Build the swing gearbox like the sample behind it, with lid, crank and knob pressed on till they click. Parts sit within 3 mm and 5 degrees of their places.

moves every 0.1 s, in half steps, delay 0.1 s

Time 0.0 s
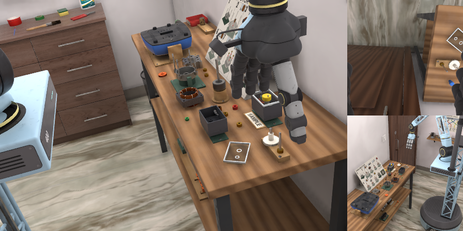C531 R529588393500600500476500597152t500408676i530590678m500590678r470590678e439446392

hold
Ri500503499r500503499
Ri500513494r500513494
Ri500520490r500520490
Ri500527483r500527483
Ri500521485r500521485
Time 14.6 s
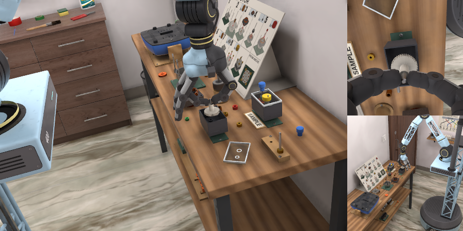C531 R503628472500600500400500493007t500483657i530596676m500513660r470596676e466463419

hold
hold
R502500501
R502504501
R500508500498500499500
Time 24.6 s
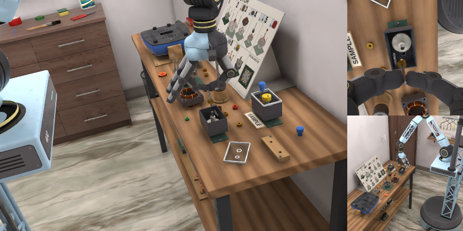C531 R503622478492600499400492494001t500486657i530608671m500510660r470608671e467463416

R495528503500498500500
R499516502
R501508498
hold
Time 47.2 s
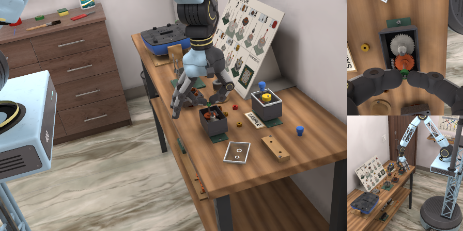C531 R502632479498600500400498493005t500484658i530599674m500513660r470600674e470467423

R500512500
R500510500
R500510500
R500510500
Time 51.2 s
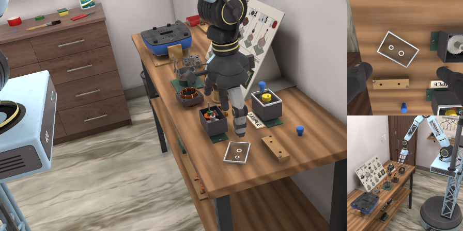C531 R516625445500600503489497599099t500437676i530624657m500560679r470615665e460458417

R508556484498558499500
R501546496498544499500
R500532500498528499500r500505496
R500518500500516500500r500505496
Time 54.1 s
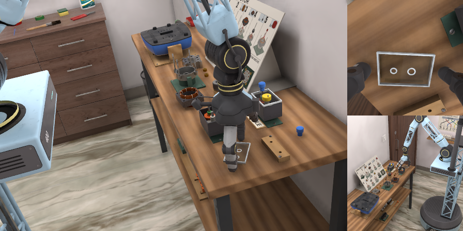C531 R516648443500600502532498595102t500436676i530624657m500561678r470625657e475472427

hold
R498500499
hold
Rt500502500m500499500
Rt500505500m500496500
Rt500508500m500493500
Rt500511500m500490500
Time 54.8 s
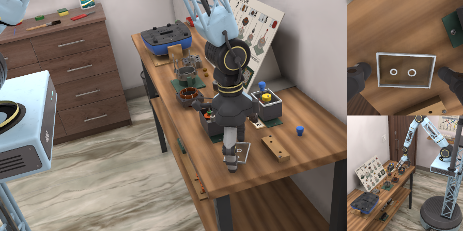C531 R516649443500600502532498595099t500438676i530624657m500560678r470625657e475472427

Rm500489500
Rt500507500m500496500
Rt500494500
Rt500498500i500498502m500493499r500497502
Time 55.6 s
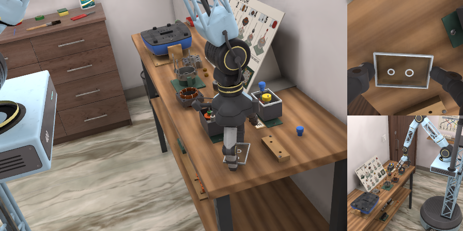C531 R516649443500600502532498595080t500444676i530619662m500547678r470617663e475472427

R500466500i500492506r500492505
R500454500i500492505m500484498r500492505e467468499
R500454500501502498500t500511499i500492505r500492505
R500456503500520500500i500492505r500492505
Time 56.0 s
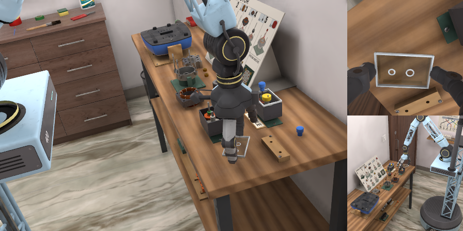C531 R516642443501600502532498595080t500445676i530609669m500548678r470608669e471468426

R497458503500544500500i500492505r500492504
R494462510500560500500i500492504r500492504
R492468519500566500500i500493503r500493504
R491472524500568500500
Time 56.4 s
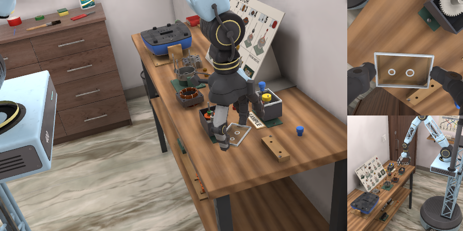C531 R516633444502600502561497579080t500445676i530599674m500548678r470598674e463462429

R490476528500570500500i500497501
R487478531500570500500
R489482532500570503500
R489484532502570501500
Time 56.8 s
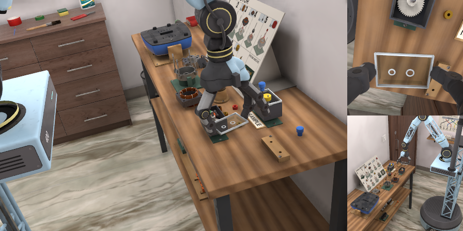C531 R513629450502600501592498539080t500445676i530595676m500548678r470595677e456459439

R487486534500570500500
R485488534500568500500
R486488535500568500500
R487490534500570500500
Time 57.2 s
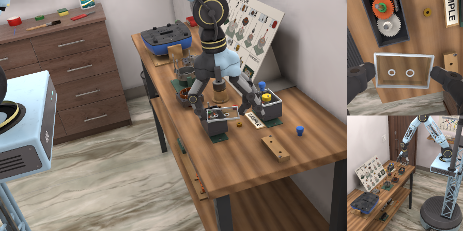C531 R511626456502600500600498495080t500445676i530595676m500548678r470595677e449458450

R486490535500570500500
R485492537500570500500
R486492535500570500500
R486492535500570500500
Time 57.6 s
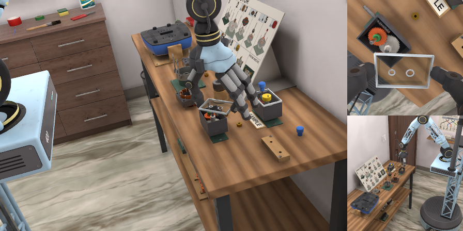C531 R508624464502600499584498446080t500445676i530595676m500548678r470595677e442459461

R486494535500570500500e464512556
R486498533500566500500e466514553
R488500529500560500500e472514547
R491504521500544500500e482514534
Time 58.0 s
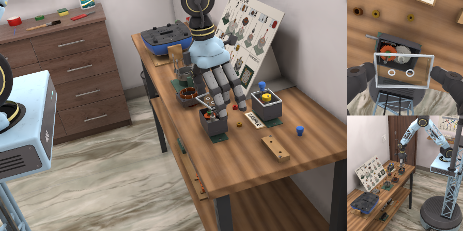C531 R505623471501600498548498412080t500445676i530595676m500548678r470595677e435461472

R495506512500528500500
R499506504500514500500
hold
hold
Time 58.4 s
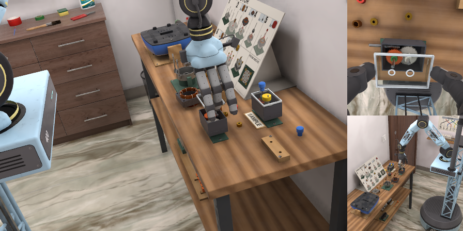C531 R504624474500600498525498403080t500445676i530595676m500548678r470595677e432463477

hold
R500502500
R500506500498500499500
R500510500498502499500
R499510502
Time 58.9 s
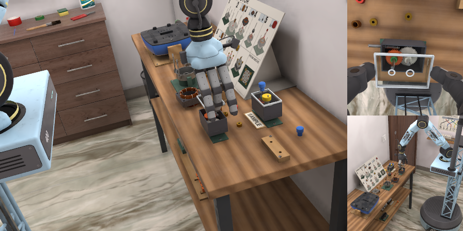C531 R504625474501600497525497403080t500445676i530595676m500548678r470595677e433464477

R500510500
R500510500
R500510500
R500510500
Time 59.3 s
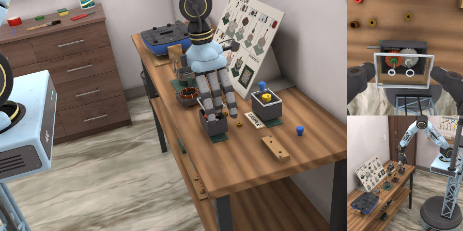C531 R504627474501600497525497403080t500445676i530595676m500548678r470595677e434465478

R500510500
R500512500
R500512500
R500510500
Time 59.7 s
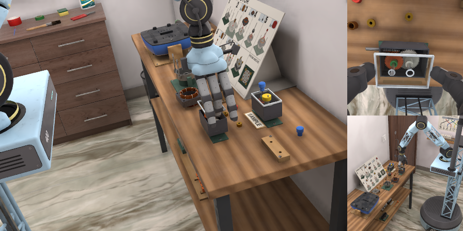C531 R504629474501600497524497403080t500445676i530595676m500548678r470595677e435466479

R500510500
R500510500
R500510500
R501510498
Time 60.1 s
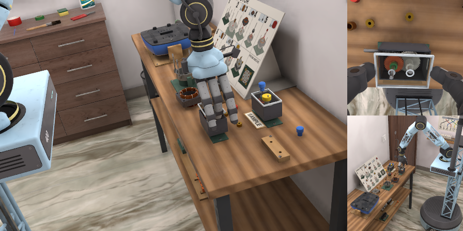C531 R504632474501600497524497403080t500445676i530595676m500548678r470595677e437468480

R501510498
R500510500
R499508502
R498504499
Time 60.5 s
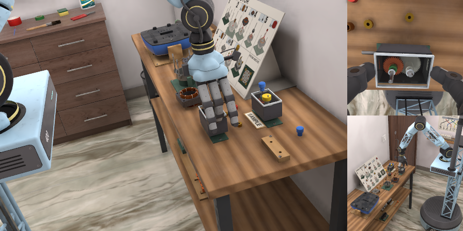C531 R504634474501600497524497403080t500445676i530595676m500548678r470595677e438469480

hold
R500500500
hold
Rt500518499i500503499m500472495r500504498
R500500500t500530495i500505498m500455487r500505497
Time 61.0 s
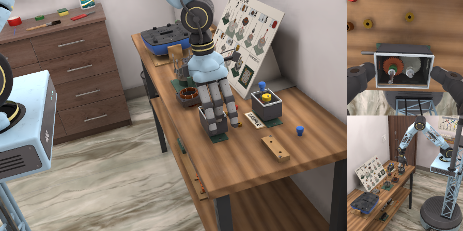C531 R504634474501600497524497403080t500445676i530595676m500548678r470595677e439469480

R500504500t500536493i500502499m500447482r500502498
R500512500t500536493i500499501r500499500
R500518500i500497501r500498501
R500524500i500497501r500498501
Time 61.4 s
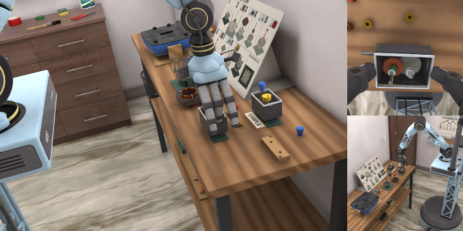C531 R504635474501600497524497403078t500446676i530598675m500547678r470598675e439470480

R500528500497500500500i500498501r500498501
hold
R500520500t500533494m500451485
R498512499t500529495m500453487
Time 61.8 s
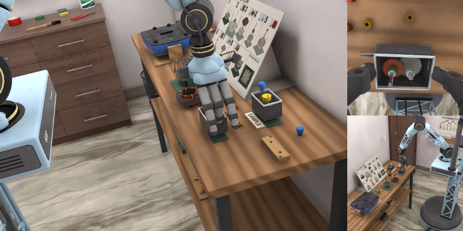C531 R504636474501600497525497403078t500447675i530595676m500548677r470595676e440470481

R498506499t500532494m500450485
R500502500t500534493m500448483
R500502500t500535493m500447482
R500502500
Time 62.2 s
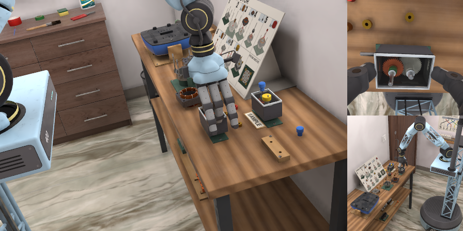C531 R504635474501600497524497403078t500447675i530595676m500548677r470595676e439470481

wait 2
Rt500520498m500469494
Rt500502500m500497500
Rt500499500m500500501
Rm500500501
Rm500500501
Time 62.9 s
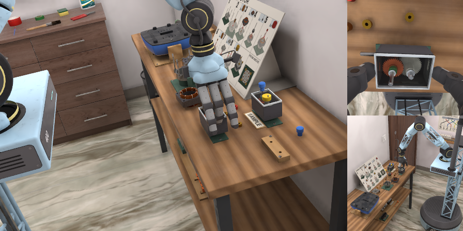C531 R504635474501600497524496403081t500445676i530595676m500550678r470595676e439470481

Rt500499500
Rt500496501m500503500
Rt500489501i500514492m500507499r500514493
Rt500487500i500520489m500510499r500517491
Rt500490500i500520488r500516490
Rt500495499i500515489m500504500r500516489
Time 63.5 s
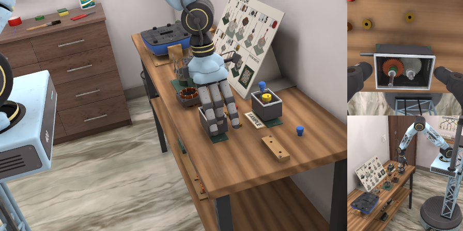C531 R504636474501600496524496403093t500438676i530602673m500555678r470602673e439470481

Rt500499500i500510492r500513490
Rt500501500i500507494r500509493
Rt500503500r500503497
Ri500502498r500504496
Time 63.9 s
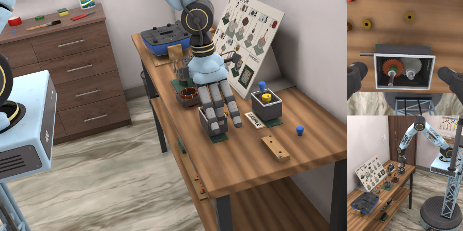C531 R504635474501600496524496403106t500431676i530622659m500561678r470621660e439470481

R498488499t500504500m500496500r500503497
R498466499t500507500i500501499m500493500
R512446505502496501500t500510500m500490500
R536434517502488501500t500511500m500489500
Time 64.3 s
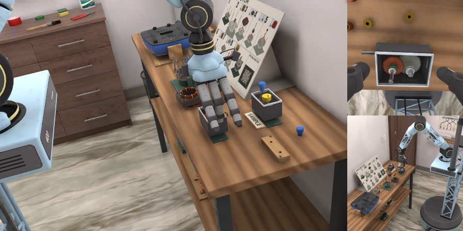C531 R504632474501600497525496403099t500435676i530624657m500557678r470621660e437468480

R564440530502480501500t500509500m500489495
R583462541503474503500t500507500m500488490
R598482548503472503500t500506500m500489486e548534508
R605494549503472503500t500508496m500490487e558546512
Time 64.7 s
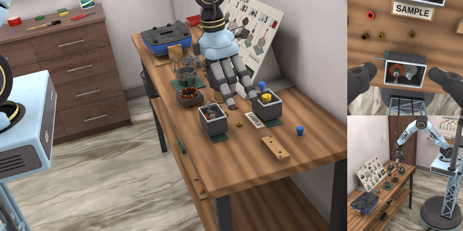C531 R513621479501600498534498406076t500445676i530624657m500544675r470621660e437467478

R603498552503472503500t500510491m500491492e562550510
R602500549504472501500t500511486m500490497e564552504
R602508546504472501500t500511485m500494499e568556502
R595524545504472501500t500510490m500495500e572564501
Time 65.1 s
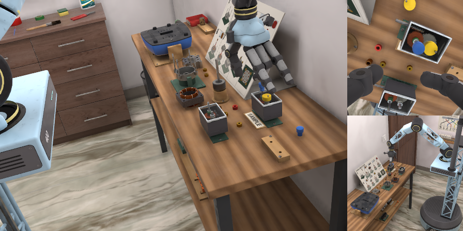C531 R534620489498600499553500415052t500456671i530624657m500531660r470621660e449477480

R577546538504474501500t500507495m500498500e570568501
R550566524506476499500t500506499e557562501
R527568512506482499500t500505500
R509552505504488498500t500494504m500497499
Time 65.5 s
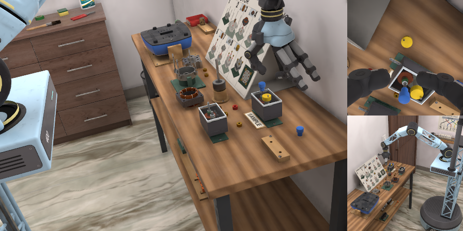C531 R553628498496600501570504429033t500469657i530624657m500525660r470621660e463491481

R502534501503492500500t500503501m500499500r500505496
R498520499m500501500
R500510500m500501500r500503497
R500504500501500498500
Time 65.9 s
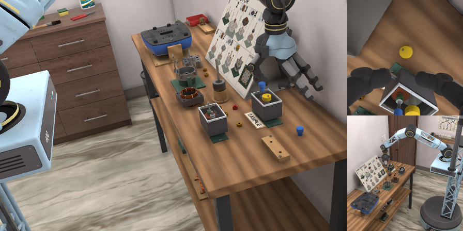C531 R555637499496600503575505434031t500470659i530624657m500524660r470624658e468496481

hold
hold
R502518504500498500500
R505540509
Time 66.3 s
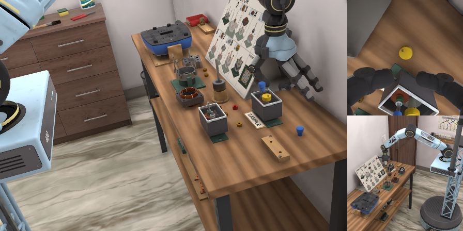C531 R555637499496600503575505434029t500473658i530624657m500525660r470625657e468496481

R507556514500498500500
R505558512500498500500
R504544508
R502530504
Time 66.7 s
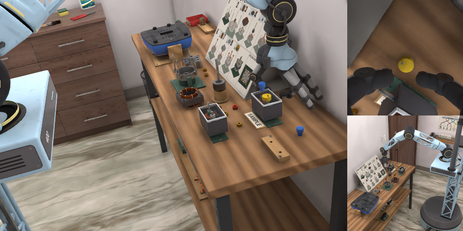C531 R556647501496600503576505435029t500473658i530625657m500525660r470625657e471503482

R500518500
R498510499
R500504500
hold
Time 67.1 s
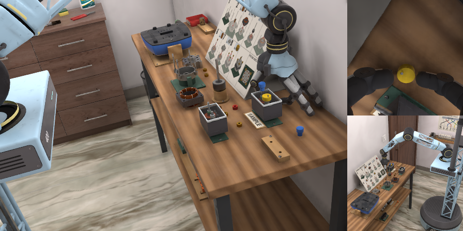C531 R556652502496600503576505436029t500473658i530625657m500525660r470625657e473507483

hold
Rm500498500
Rt500504499m500495500
hold
Rt500504499m500495500
Rt500504500m500495500
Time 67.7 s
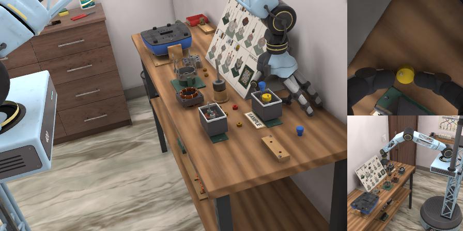C531 R556652502496600503576505436023t500475658i530625657m500521660r470625657e473507483

Rm500495500
Rt500499500m500499500
Rt500501499i500497503m500496498r500497503
R498498499t500502498i500493506m500495497r500493506
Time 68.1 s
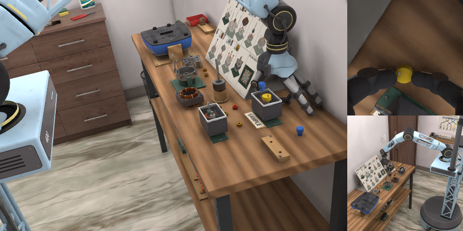C531 R556652502496600503576505436019t500476658i530624657m500518661r470625657e473507483

R498482499i500493506r500493506
R500462500t500504498i500492506m500494498r500492506
R500438500i500492506r500492506
R497422497i500492506r500492506
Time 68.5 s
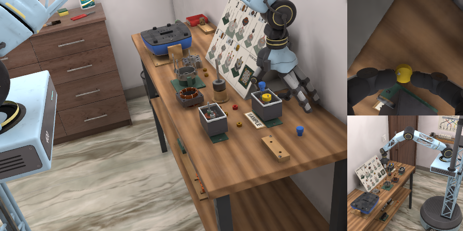C531 R556648502496600503576505436018t500476658i530617663m500517660r470617663e472504482

R495402496i500492505r500492505
R491392495i500492505r500492505e462438489
R486394491i500492505r500492505e458438488
R481404489499496502500t500505498i500492505r500492505e460440485
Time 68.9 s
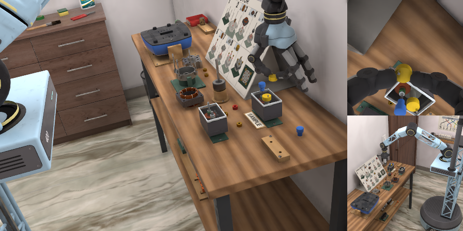C531 R555629501497600504576505436017t500476658i530607670m500517660r470607670e465492480

R479426488499486502500i500493504r500494503e470450480
R479450488499472502500e481462479
R479470488499454502500e488470477
R477476486499438502500i500498500r500497501e492470472
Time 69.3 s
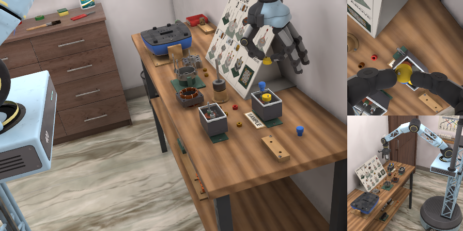C531 R551613499496600503582505444017t500477658i530599675m500517660r470599675e458481476

R474484484499432502500e494472469
R472490484499430502500i500498501r500496501e495472472
R470496483499432502500e495474472
R470500483500432500500e495476472
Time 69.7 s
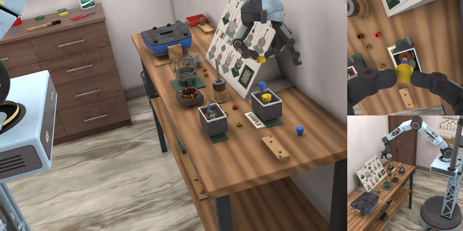C531 R545609495495600500600505494017t500477658i530597676m500517660r470595676e457475470

R470500483502430501500
R470500483499430502500
R470498483499432502500
R467500483499432502500
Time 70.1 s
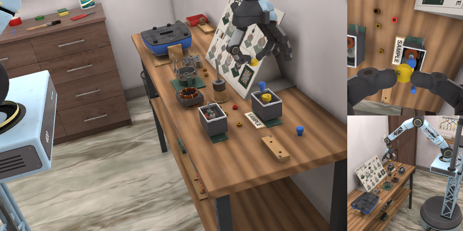C531 R538610492496600498590505543017t500477658i530596676m500517660r470594676e456469464

R470498483500432500500
R470500483500432500500
R469500484500430500500
R467500483499430502500
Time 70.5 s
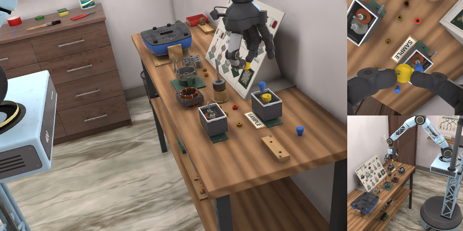C531 R532609488497600496558505581017t500477658i530596676m500517660r470594676e454465457

R469498482499432502500
R469500482500432500500
R470500483500432500500e489480473
R470500483500432500500e489482473
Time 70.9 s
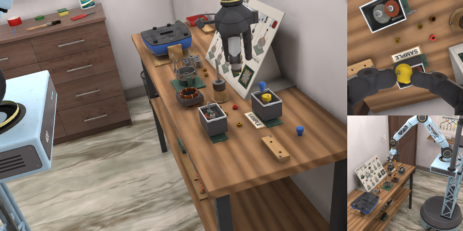C531 R526609485499600495517505598017t500477658i530596676m500517660r470594676e452460450

R469500482499430502500e490482468
R469500482499430502500
R469498482500432500500
R470500483500432500500
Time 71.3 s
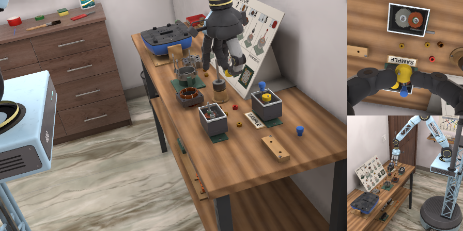C531 R520609481502600495467505594017t500477658i530596676m500517660r470594676e450456443

R470500483500430500500
R469502482499432502500
R470504483500436500500
R469512482500446500500
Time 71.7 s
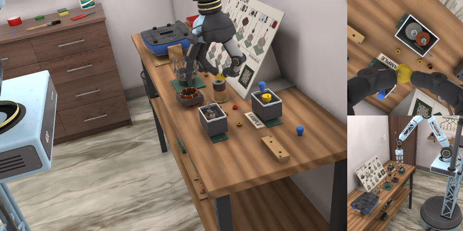C531 R512610477504600497422505562017t500477658i530596676m500517660r470594676e449453436

R465534479502468501500
R464556481502488501500
R472572484
R482574490500500500500
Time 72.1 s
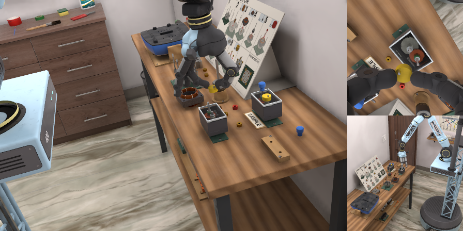C531 R505618473504600498411505544017t500477658i530596676m500517660r470594676e450453433

R491558495
R497538497
R497520500
R500512500
